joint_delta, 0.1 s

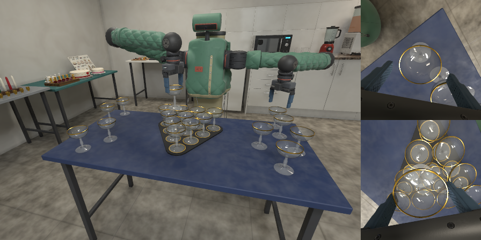R joints 114 32 -104 102 -71 85 -1, 747 -48 987, 0 0 -100, -93 37 0, 91. L joints 89 90 -84 131 -87 93 -7, 518 486 869, 0 0 -100, 74 67 0, 102. Torso joints 496. Base. Camera 1589 241 1220, -87 -27 -42, -28 96 -3

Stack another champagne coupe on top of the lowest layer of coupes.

R493501496506488491504495 L488499494500488486501500 B500500500
